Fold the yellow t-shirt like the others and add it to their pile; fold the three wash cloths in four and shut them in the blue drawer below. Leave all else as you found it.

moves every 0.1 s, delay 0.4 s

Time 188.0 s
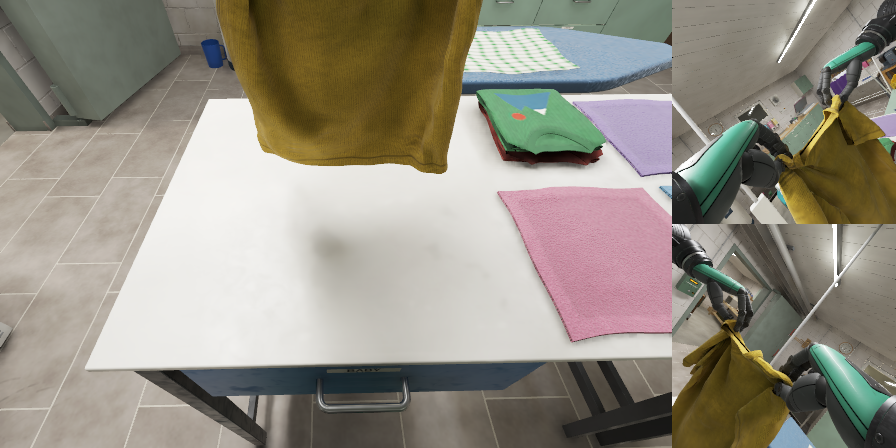C550 R522480332457577547449436557000t518545622i523560626m504558625r487552622l473554609e613514266 L477481332543577548449564443000t508448618i521445625m504438627r487448622l472446609e397530284 E500542

hold
hold
hold
hold
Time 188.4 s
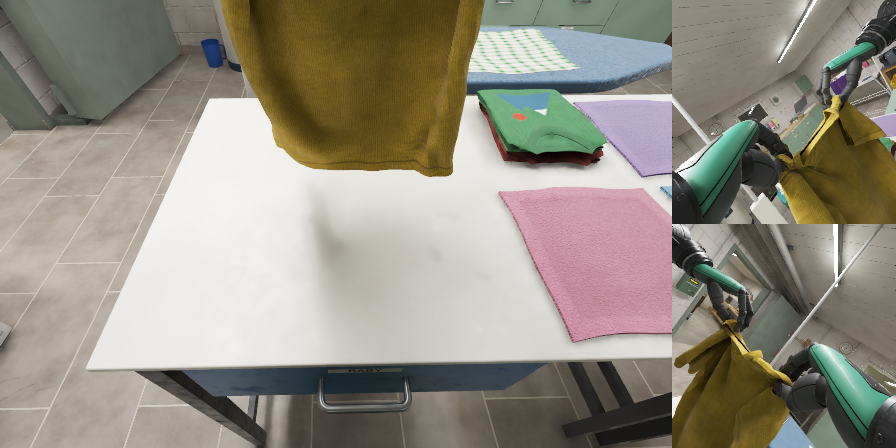C550 R522481332457577547449436557000t518545622i523560626m504558625r487552622l473554609e614514266 L477481332543577548449564443000t508448618i521445625m504438627r487448622l472446609e397530283 E500542

hold
hold
hold
hold
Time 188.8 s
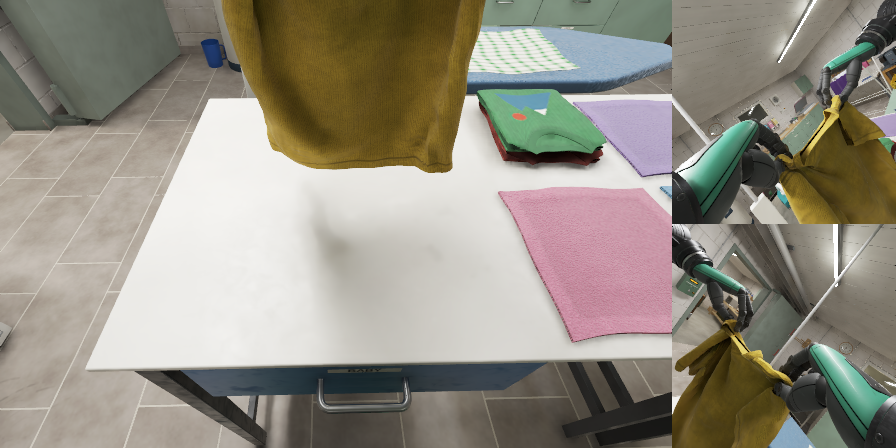C550 R522481332457577547449436557000t518545622i523560626m504558625r487552622l473554609e614514266 L477481332543577548449564443000t508448618i521445625m504438627r487448622l472446609e397530283 E500542

hold
hold
hold
hold
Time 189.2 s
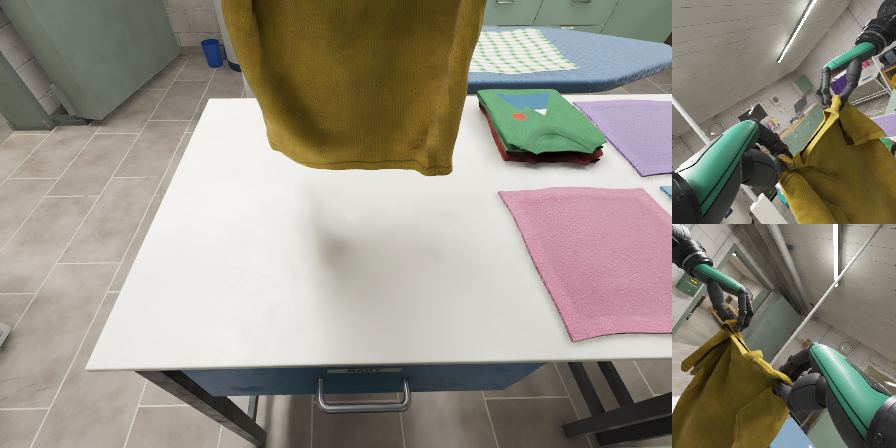C550 R522481332457577547449436557000t518545622i523560626m504558625r487552622l473554609e614514266 L477481332543577548449564443000t508448618i521445625m504438627r487448622l472446609e397530283 E500542

hold
hold
hold
hold
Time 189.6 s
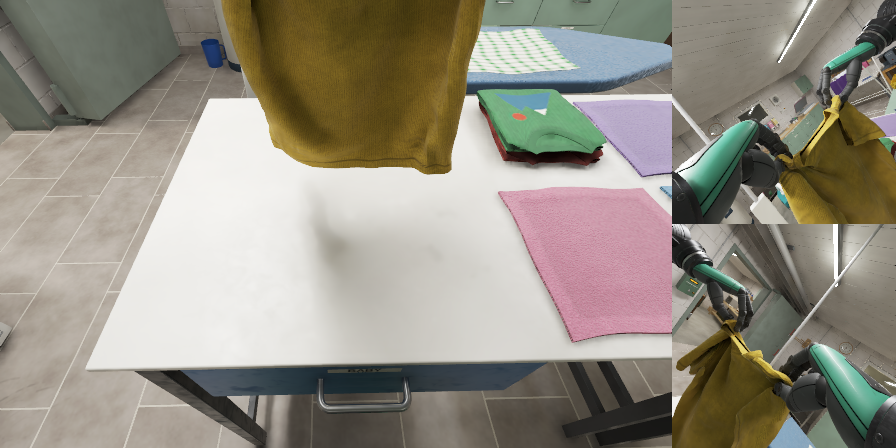C550 R522481332457577547449436557000t518545622i523560626m504558625r487552622l473554609e614514266 L477481332543577548449564443000t508448618i521445625m504438627r487448622l472446609e397530283 E500542

hold
R500500496 L499500496
R500500491499499499500 L499501491499501501500
R500501484498499498500 L500502484498501502500
